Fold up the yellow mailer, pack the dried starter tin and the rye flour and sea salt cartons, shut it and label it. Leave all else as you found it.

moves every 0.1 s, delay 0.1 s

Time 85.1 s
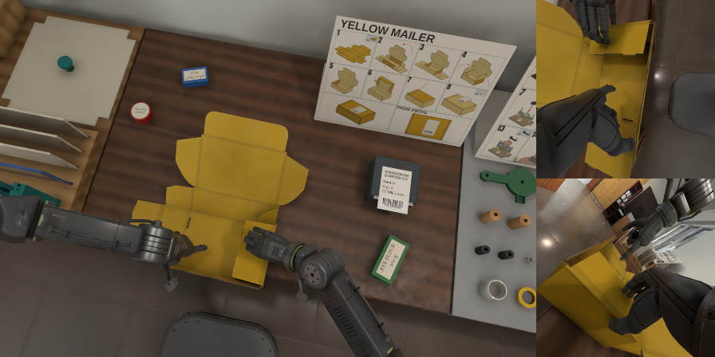C573 R497740278483594531406475522046t513510605i518569605m503568606r489569602l477570592e560698196 L444734268456584467432445451045t505482603i522380581m504470560r492472554l483471551e384644276

L500500499500500500500
Rt500502500
hold
R499499499500500500500
hold
hold
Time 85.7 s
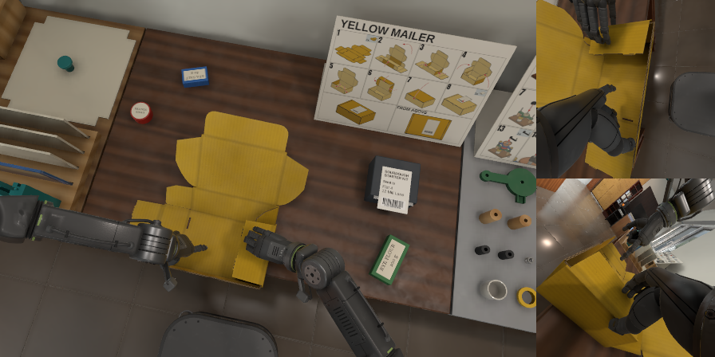C573 R497739278483594530406475522046t513510605i518568605m503568606r489569602l477570592e560698196 L444734268456584467432445451045t505482603i523380581m504470560r492472554l483471551e383644276

hold
Rt500503500
hold
Ri500498500 L496498502501501499500
L492496505503503497500
L489494507505504495500
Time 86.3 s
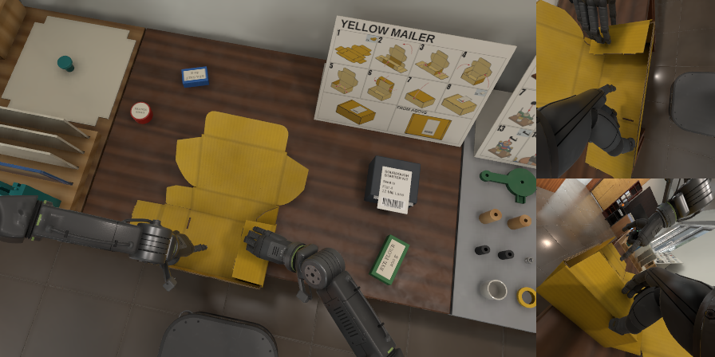C573 R497739278482594530406475522045t513510605i518567606m503568606r489569602l477570592e560698196 L444733268456584468432446451044t505482603i523380581m504470560r492472554l483471551e383644275

Rt500503499 L487494508506505495500
Ri501498499 L480495514507506493500e464505488
L470497523508509490500e449510480
L461498531510511488500e438516471
Ri500499500 L456499534511512487500e441515466
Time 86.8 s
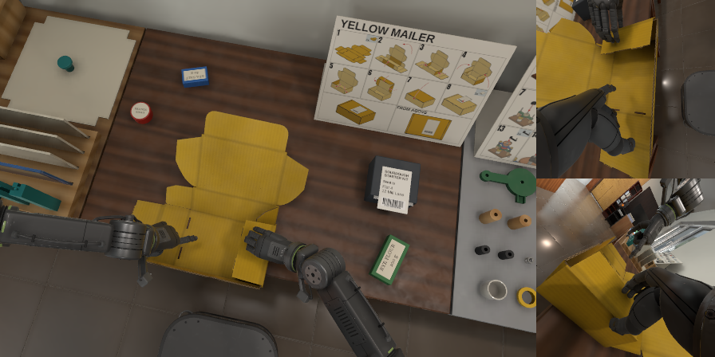C573 R497739278482594530406475522044t513511604i518567605m503568606r489569602l477570592e560698196 L436732276464591481421459454045t505482603i523380581m504470560r492472554l483471551e370645271

L456500535512512488500e448511465
Rt500502500 L458500536512511488500e455509466
L459500537512511488500e464510467
Rt500502501 L460500537512512487500
L464500534511511489500
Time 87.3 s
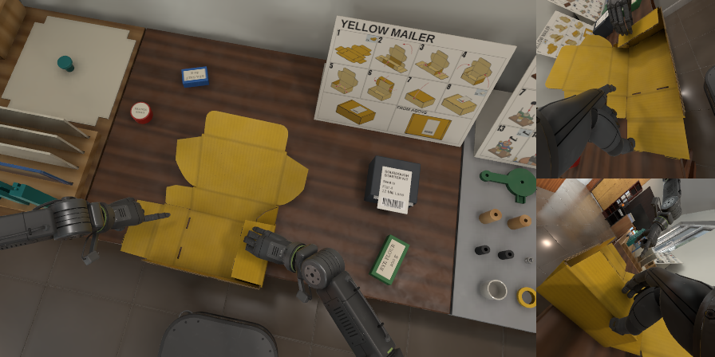C573 R497739278482594530406475522044t513511604i518568605m503568606r489569602l477570592e560698196 L418732292481598502408483464045t505483603i523380581m504470560r492472554l483471551e347650256

Ri500499501 L470500529509509491500
Ri500500501 L481499519506506494500
L491499510
hold
Rt500501500
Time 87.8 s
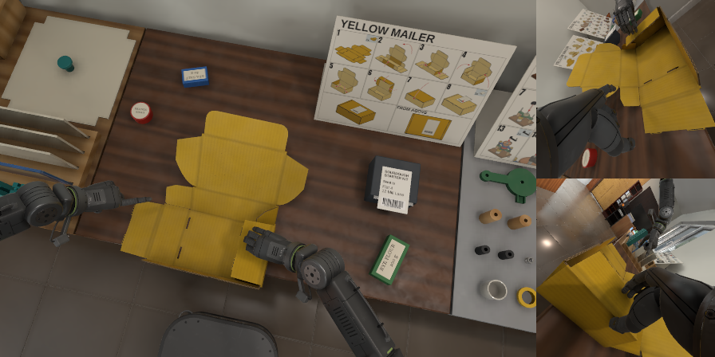C573 R497739278482594530406475522044t513512605i518568606m503568606r489569602l477570592e560698196 L408732303493599513404497473044t505482603i523380581m504470560r492472554l483471551e340652249

hold
Rt500500499
Ri500500499
hold
L501499498
Rt501500500
hold
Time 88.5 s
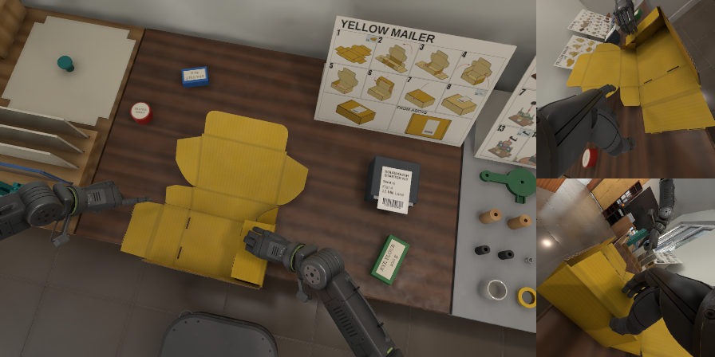C573 R497739278482594530406475522045t513511604i518568605m503568606r489569602l477570592e560698196 L408732303493599513404497473044t505482603i523380581m504470560r492472554l483471551e340652249

hold
Rt500500501
hold
Lt517497502
Ri499500501 Lt522483501
Lt521472493
Lt514463480
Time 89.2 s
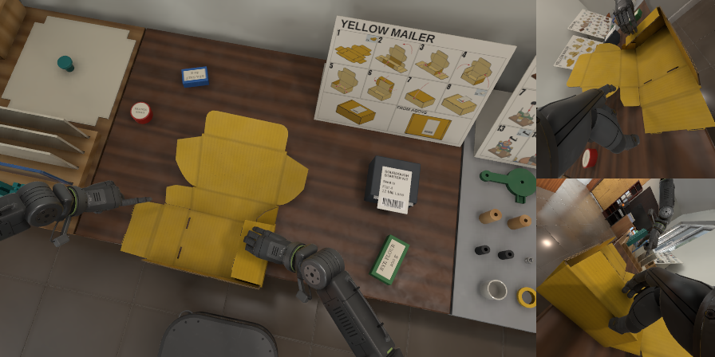C573 R497739278482594530406475522045t513511605i518568605m503568606r489569602l477570592e560698196 L408732303493599513404497473042t518479605i523380581m504470560r492472554l483471551e340652249

Lt507464475
Ri500499500 Lt504475479
Lt502487487
Ri501499500 Lt502495493
Lt503498497
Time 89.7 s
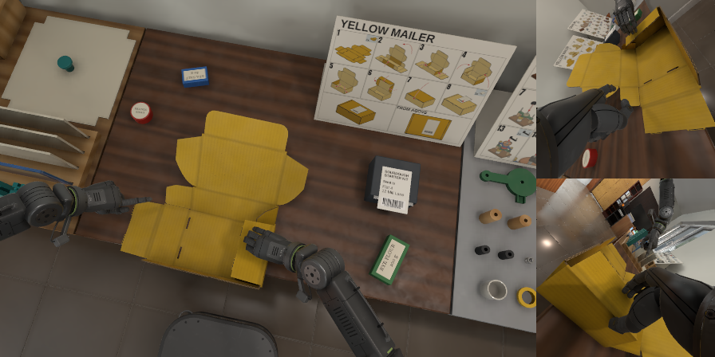C573 R497739278482594530406475522045t513511605i517568606m503568606r489569602l477570592e560698196 L408732303493599513404497473000t532435579i523380581m504470560r492472554l483471551e340652249

hold
Lt502499499
hold
Lt501500499
Ri501499499
L501500503501500500500
L503504514502502499500
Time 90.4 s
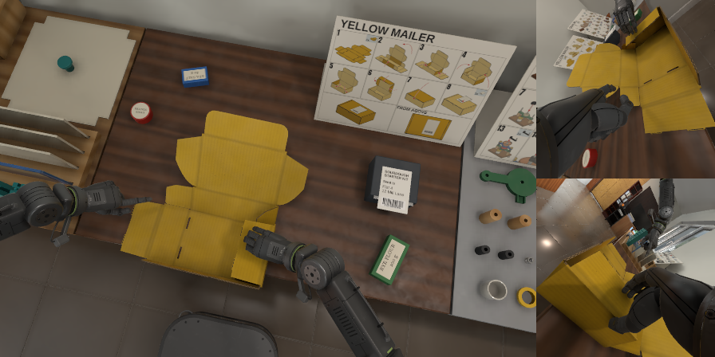C573 R497739278482594530406475522045t513511605i518568605m503568606r489569602l477570592e560698196 L408732303493599513404497473000t536432575i523380581m504470560r492472554l483471551e340652249

Ri500499500 L506509528504505498500
Rt499500499 L508514544505508497500
L510517555506509496500
L511518561507510495500
L512519563508510495500
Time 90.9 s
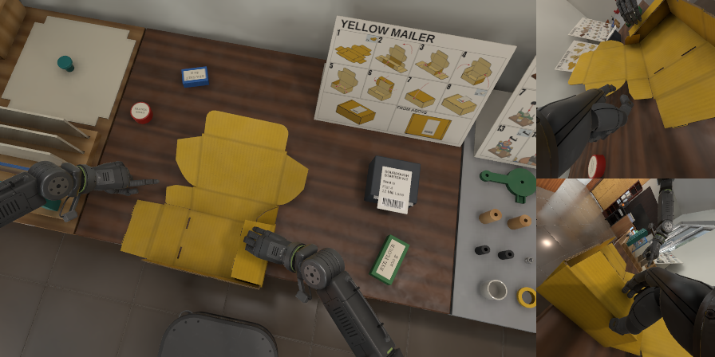C573 R497739278482594530406475522045t512510604i518568605m503568606r489569602l477570592e560698196 L412737320498598519402502482000t536433575i523380581m504470560r492472554l483471551e348658256

L513519563509511495500e556541528
L519518558509511494500e568540527
L531515543510511490500e572537522
Ri500500501 L542511525510511487500e568534513
L546504508510512487500
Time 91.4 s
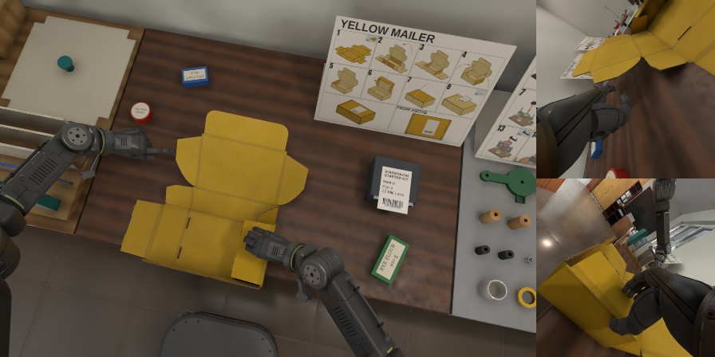C573 R497739278482594530406475522045t512510604i518568605m503568606r489569602l477570592e561698196 L421745345514595529401514500000t536433575i523380581m504470560r492472554l483471551e373675268

L543495497510512489500
L535484490509513492500
Ri500499500 L528475487509514494500i500499499
Rt500501501 L522469484508514497500
Rt501501501 L520466481507514499500i500498498
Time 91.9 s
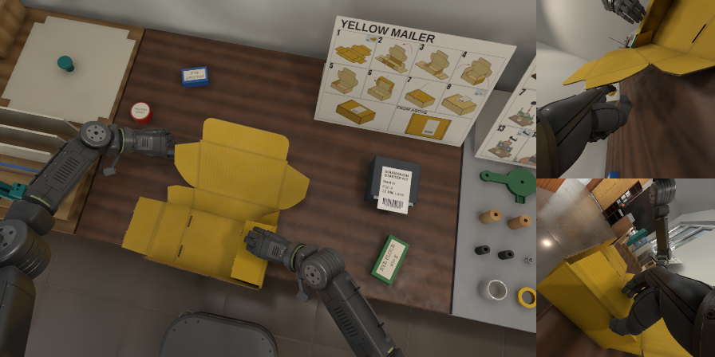C573 R497739278482594530406475522046t512510604i518568606m503568606r489569602l477570592e561698196 L438740343533587537406526522000t536433575i522380581m504470560r492472554l483471551e383681269

L519467479505514502500i500499499
L519468478504513503500i500500501e487482503
L520470477503513504500e492480505
L521472476503513505500
L520476476502512506500
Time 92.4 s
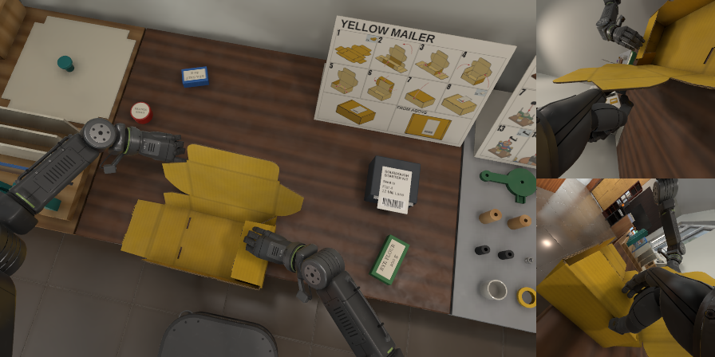C573 R497739278482594530406475522046t513510605i518568606m503568606r489569602l477570592e560698196 L447726334537585537412520543000t536433575i522379581m504470560r492472554l483471551e375675269

Ri500499499 L520480477501511506500i500499498
Rt500501499 L519483478501510506500
L518485479500509506500
L516487480501507505500
Ri500498500 L513490480501506503500i501495493
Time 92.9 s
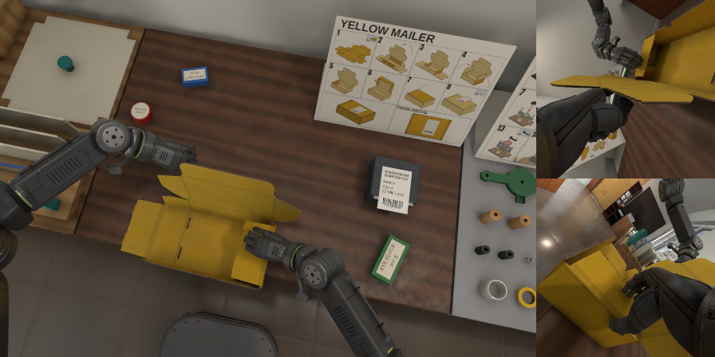C573 R497739278482594530406475522046t513510604i518569605m503568606r489569602l477570592e560698196 L456718325535588533418511556000t536433575i522381583m504470560r492472554l483471551e375668271

L512492481501505502500
L509494483501504502500i501496494
L506496489i500498497e501494502
Ri499498501 Li501495493
hold
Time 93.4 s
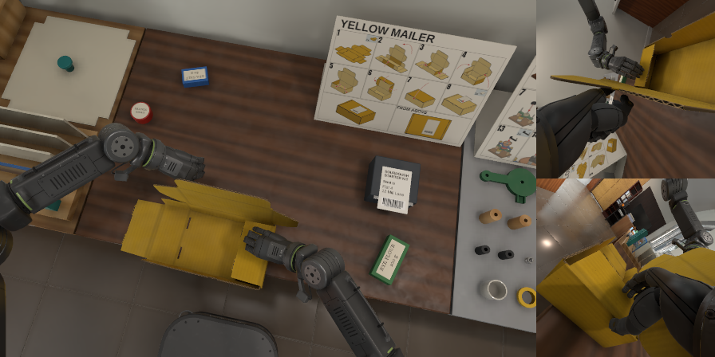C573 R497739278482594530406475522046t513510604i518569605m503568606r489569602l477570592e560698196 L460715318534588532421507561000t536433575i522379581m504470560r492472554l483471551e374665271

Rt500502501i499497501
Li502496493
Ri500498500 Li501498496
Li501500499
Li501501501
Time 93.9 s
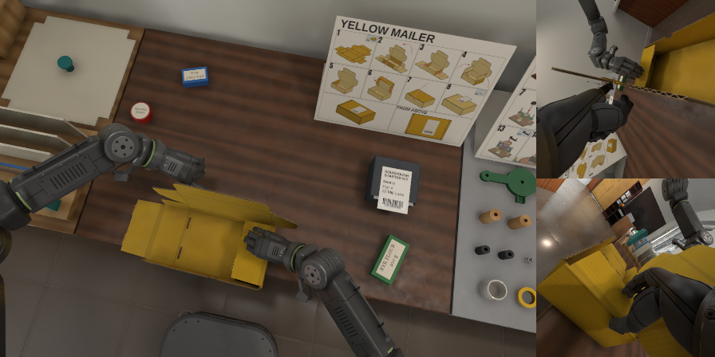C573 R497739278482594530406475522045t513511605i517568606m503568606r489569602l477570592e561698196 L460715318534589532421508561000t536433575i523374573m504470560r492472554l483471551e374664272

R500503499499500497500 Li500502503
R499507497499501492500i501498499 Li500502503
R498512496497501487500t501501499 Li499501502
R497515494497501484500
R498517495497501485500 Li500501500
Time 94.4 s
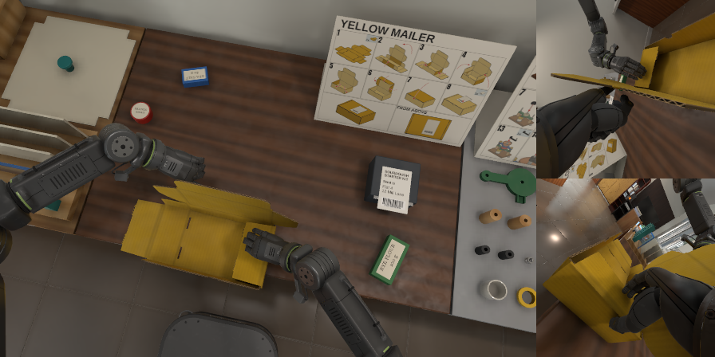C573 R497742277492596528404485524044t513512605i517568605m503568606r489569602l477570592e560698197 L460715318534589532421508561000t536433575i523378579m504470560r492472554l483471551e375664272

R499516496498501489500t500499500i501499500 Li500501501
R500516498498500493500 Li500502502
R499516498499500495500 Li500502502
R500512499
R500507499 Li501500500
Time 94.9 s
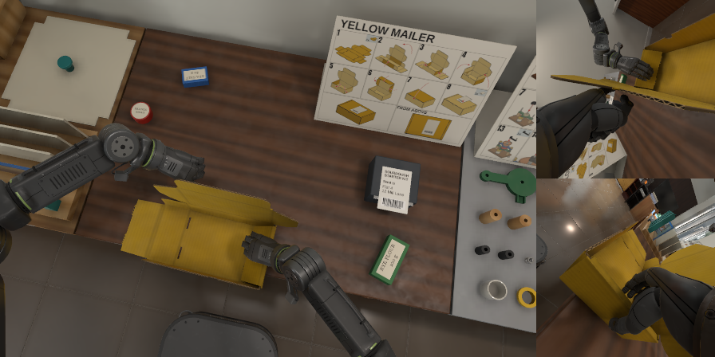C573 R497749276506597525403499525045t513511604i518567605m503568606r489569602l477570592e558699200 L460715318534589532421508561000t536433575i522380582m504470560r492472554l483471551e374664272

Ri501500501 Li500499499
hold
R500500499 Li500499499
Rt500501500m500498500r500499500l500498500 Li501499499
R501499499500500496500t500505500i499500500m500495500r500495500l500494500
R502499499500500491500m500494500 Li501500500
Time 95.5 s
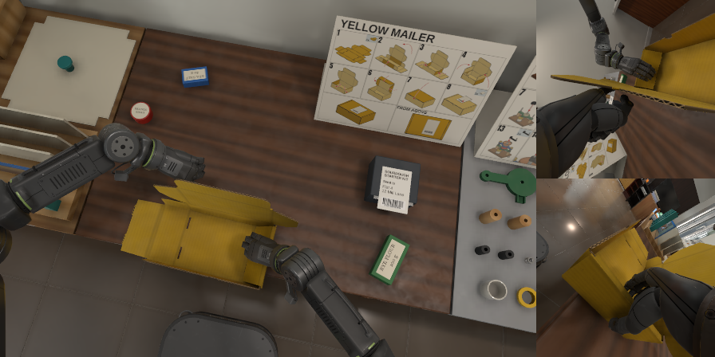C573 R497750276506597525403500525044t513511604i519568606m503567606r489569602l477569592e557700200 L460715318534589532421508561000t536433575i522379581m504470560r492472554l483471551e374664272

R503499499500499486500t499505500m500494500r500495500l500495500 Li501501501
R504499500500499482500t500502500i500498500m500498500r500496500
R505499500501499479500t500507499i500496499m500498499 Li500501501
R505499500502498478500t500509499i500494500m500497499r500497500l500498500
R504499500505497479500m500496499l500498500 Li499500500
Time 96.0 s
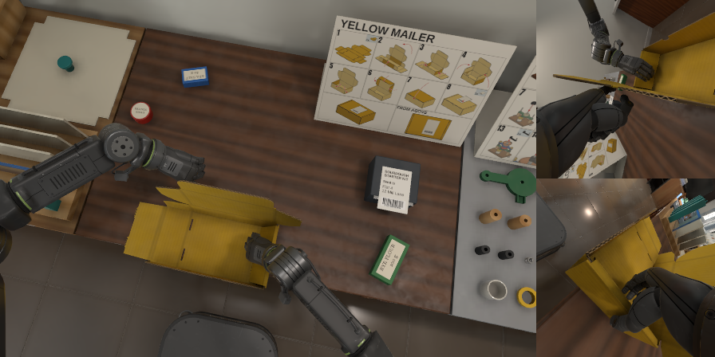C573 R499750276529592526406523523037t513516604i518567605m503564606r489562602l477563592e556700203 L460715318534589532421508561000t536433575i523380582m504470560r492472554l483471551e374664272

R502499499507495480500t500507499i500494500m500495499r500498500l500498500
R501500498508493481500t500507499i500492499m500494499r500497500l500497500 L500499498
R501500498508492481500t500508498i500491498m500495499r500497500l500497500 Li500499499
R500501498509492481500t500509498i499491498m500496499r500497500l500497500
R501501498509493481500t501510498i499490498m500495499 Li501499499
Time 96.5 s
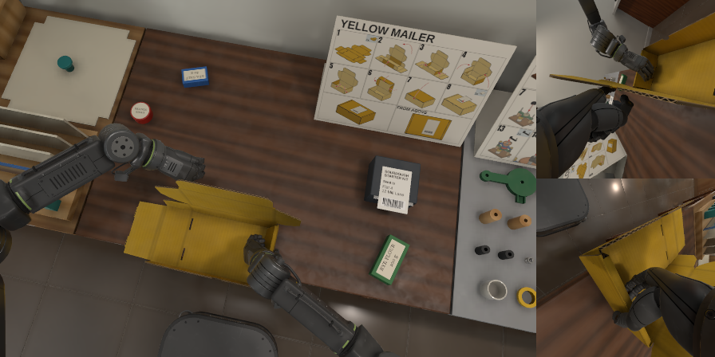C573 R501750276551577539414547519029t513521603i518565605m503560605r490558602l477559592e553700207 L460715318534589532421508561000t536433575i522380581m504470560r492472554l483471551e374664272

R502502498508494482500t500511498i500488498 Li502500500
R501502498507495483500t500512497i500487498
R501502499505497487500t499512497i500486498m501496499 Li501500500
Rt499512497i500486498 Li499500500
R500501499501500496500i500486498
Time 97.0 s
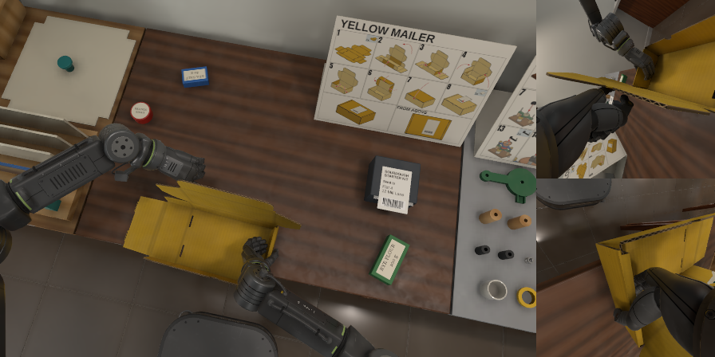C573 R502750276561560551424563517022t514525602i517563605m503557604r490557602l477558592e552702208 L460715318534589532421508561000t536433575i523379581m504470560r492472554l483471551e374664272

Rt500511497i500486497m500497499r500498500l500499500
Rt500511497i500486497m500496499l500498500
Rt500512497r500498500l500497500
Rt500509498i500489498m500497500r500498500 Li501501501
Rt499505499m500498500
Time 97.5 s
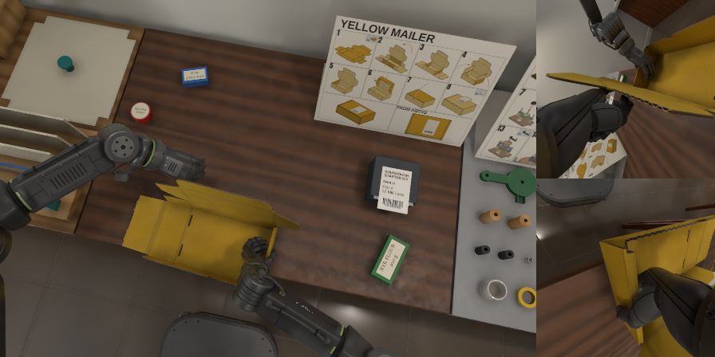C573 R502750276562559552425564517013t513531601i517559605m504553603r490555602l476556592e551702208 L460715318534589532421508561000t536433575i522379581m504470560r492472554l483471551e374664272

Rt500513496i500484496m500495499
Rt501515495i500483495 Li502500500
Rt501517494i500482494m500493498r500498500l501498500 Li501499499
Rt501517494i500481494 Li501498498
R500502500t500517493i500480493m500492497 Li500498498
R500504500t500515494i499481494 Li499499498
R500506500t499513495i499483495m501494497 Li499500499
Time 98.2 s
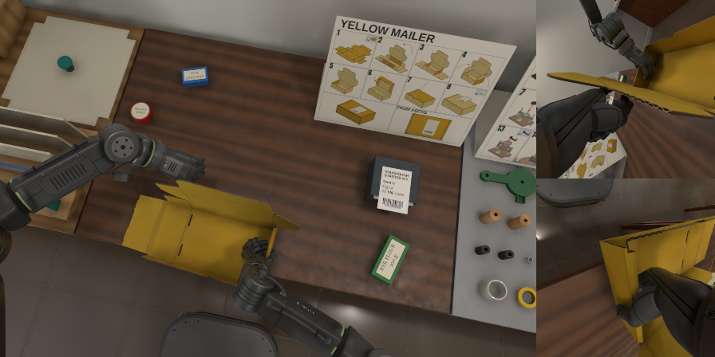C573 R502750276561560552424563517011t514532602i518559605m503553604r490552602l477553592e551702208 L460715318534589532421508561000t536433575i523379581m504470560r492472554l483471551e374664272

R500508499t499512496i499484495 Li499501500
R500509499t499511497m501495498
R500510498i500486496 Li500501501
R501511498t502516495i500489498m500497500 Li501501502
R501512498 Li501503504
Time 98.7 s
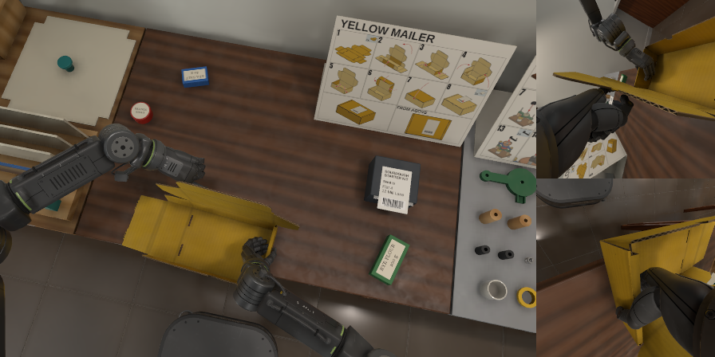C573 R501751276561560552424562516013t512529602i517557604m503551603r490551602l477553592e551702208 L460715318534589532421508561000t536433575i521380581m504470560r492472554l483471551e375664272

R501512499m500498500 Li502504505
R501512499t503515495i501491497 Li503503503
Rt503514497i501492498m500499500 L500500501i503500500
Rt503512497i501493498 Li502496496
Rt503514497i501492498 Li500493493
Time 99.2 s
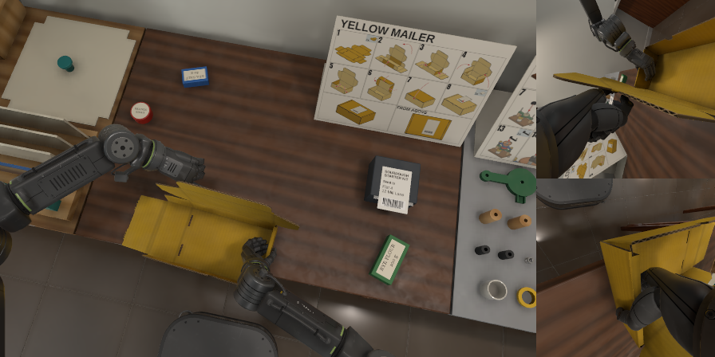C573 R501751276560561551423562516013t512527602i516556605m503551604r490551602l477553592e551702208 L460715318534589532421508561000t536433575i524383585m504470560r492472554l483471551e375664272

Rt502513497i501493498 Li498492489
R501507499501504499500t501506499i500497499 Li497493489
R501502499499507503500t499500500i500501500m500501500 Li497495492
R501495500498510508500t500499500r500501500l500501500 Li499495492
R502488501497513512500t500499500i500502500m500502500r500502500l500502500 Li502496492
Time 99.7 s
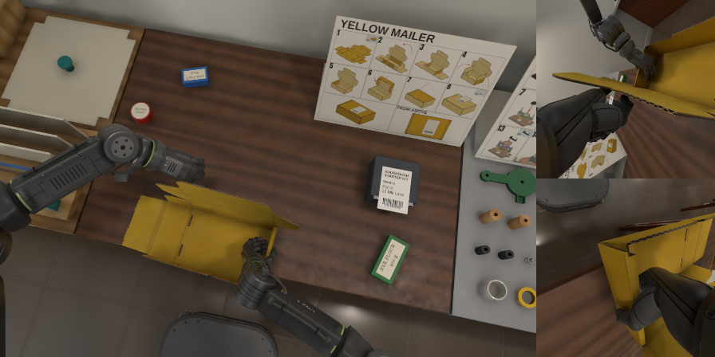C573 R501751276560564548422560518016t511526602i516557605m503551604r490552602l477553592e551702208 L460715318534589532421508561000t536433575i520376577m504470560r492472554l483471551e375664272

R501481501496514516500t500498500i500502500m500503500r500503500l500503500 L492499500499498501500i503498496
R500478500496514517500t500496500i500504500m500504500r500505500l500505500e508490500 L482500502497495503500i503503503
R500478500496514518500t501490502i500509501m500512501r500513500l500512500e512485503 L468501506495492505500i501504505
R500478501495514518500t501489502i501507501m500512501r500513500l500511500e512485503 L457502509494490507500i501503504
R499480502495515518500l500509500 L449503511493488508500
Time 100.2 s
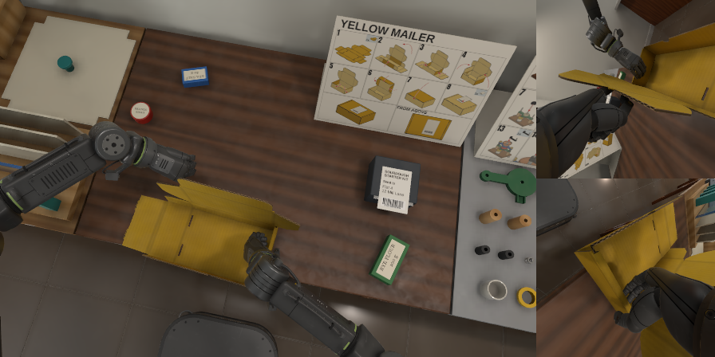C573 R501744276550580532415541532030t512520603i516564605m503560604r490561602l477562592e554699208 L453716320528591531417507556000t536433575i522378580m504470560r492472554l483471551e372663271

R497483502495515517500t501495501i501501500 L447503511492487508500i500499499
R493487502496516516500l500502500 L447502511492486508500
R489491502497517515500 L447502511492486509500e486491494
R485495502498518515500 L450505509492486510500i500501500e489491495
R483498502498519514500 L455509507492486511500i500501501e493492497
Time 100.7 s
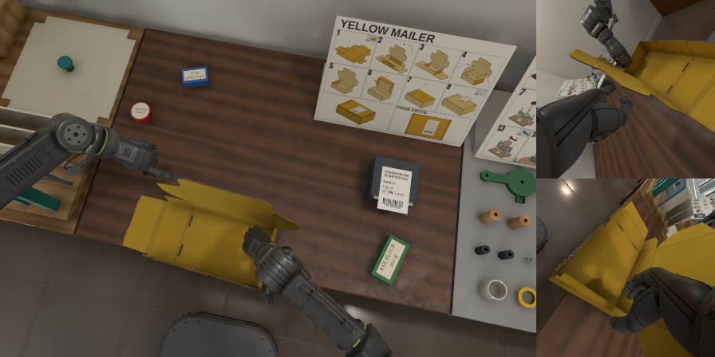C573 R498738277534593516417522551041t513512605i517566605m503566605r490567602l477568592e556698207 L429717325511597523407501537000t536433575i523378580m504470560r492472554l483471551e363660267

R482500502498519513500 L466516502492486512500
R482501502498519513500 L477525498492486513500
R481501502498519513500 L488531493492486514500
R481501503498519513500 L495534491492487515500
R481504502498519513500 L498532491493488514500
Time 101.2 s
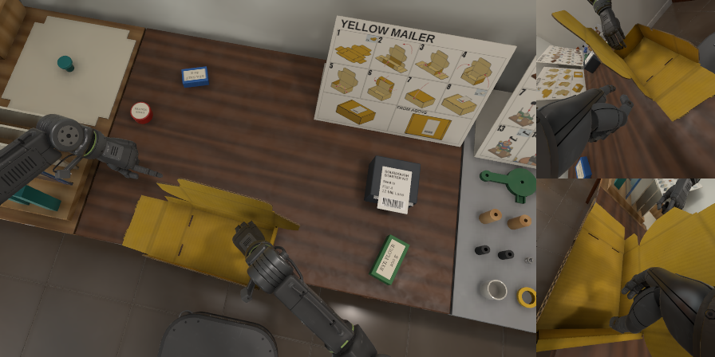C573 R489738278517598505432508573041t513512605i517566605m503566605r490567602l477568592e550704207 L416727325489599511402487517000t536433575i522379581m504470560r492472554l483471551e361659266

R482508502498519513500 L500528492494490512500
R485519501499516511500 L500518494497493508500
R489530500499512508500 L500509496
R494537500
R497538499
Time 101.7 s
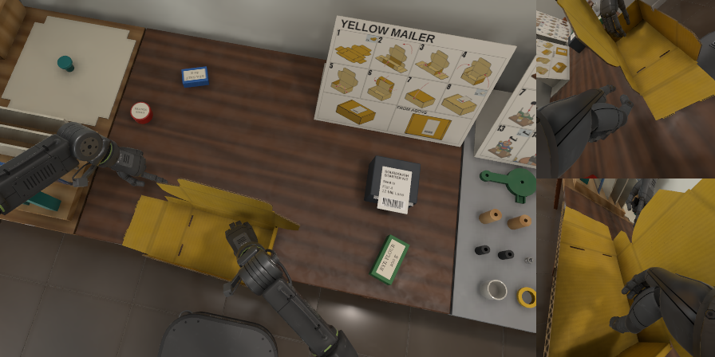C573 R482746279501600499451501587041t513512605i517566605m503566605r490567602l477568592e543711203 L415737323474597502404474507000t536433575i522379581m504470560r492472554l483471551e366661268

R500533499501501500500
R500524498
R500514496501498500500
R499507493500495500500i500501500
R499508491500494500500t500499500 L501499499
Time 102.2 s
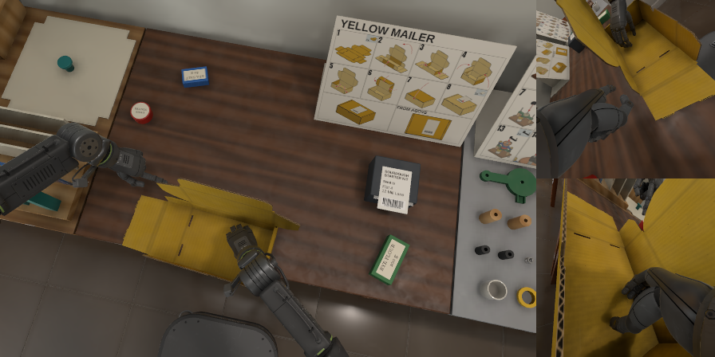C573 R481756279500600500451500587041t512513604i517566605m503566605r490567602l477568592e540714200 L415736322474597503404474507000t536433575i522379581m504470560r492472554l483471551e366661268

R499510491499494500500i501500500
R500511493
R500511494t503495501i502498500
Rt504494501
Rt505492502i502497501m501500501
Ri502496501
Rt506491502
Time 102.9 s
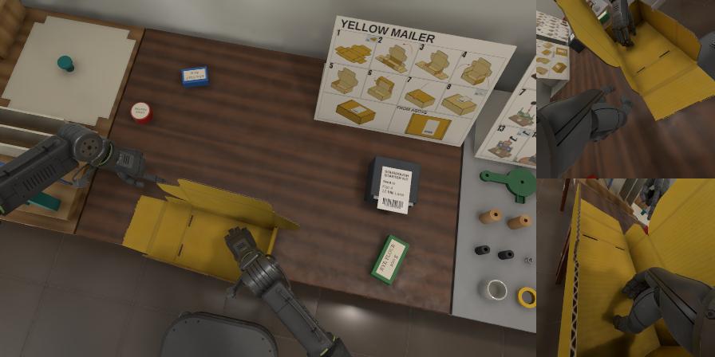C573 R481756277500600501446499584038t510516604i517568605m503566605r490567602l477568592e541713200 L415736322474597503404474507000t536433575i522379581m504470560r492472554l483471551e366661269

R500510494t506490501m501501501 L501502499
R500509493t507489501i501496500 L501506498
R499508491499498499500t507488501 L502510497
R498508489499497499500t508488501i501496500 L502511497e505503502
R498508488499496500500t507488500 L503512496
R499508488499496500500t507489500i500496499 L503512496
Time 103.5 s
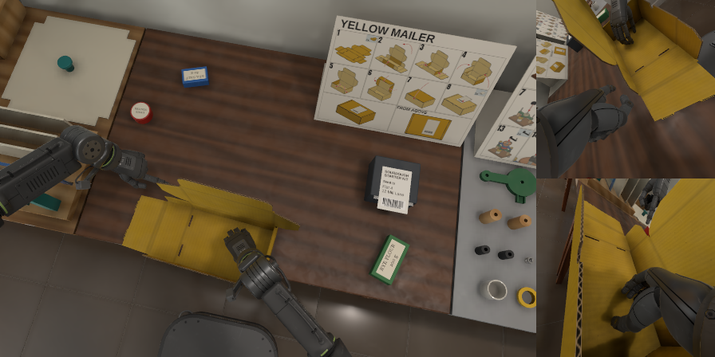C573 R480756276500600501445500583041t512514605i518567606m504567606r490567602l477568592e542713200 L415740322474597502404474507000t536433575i522379581m504470560r492472554l483471551e366662269

R499508489 L503512496
Rt503492500i500497500m500499500 L503512497
R500509494t499508500i499497500m500497500 L503511497500500500500
R501510496t499520497i499494499m500494499 L502511497
R501511496t500530494i499489498m500491499 L502508497
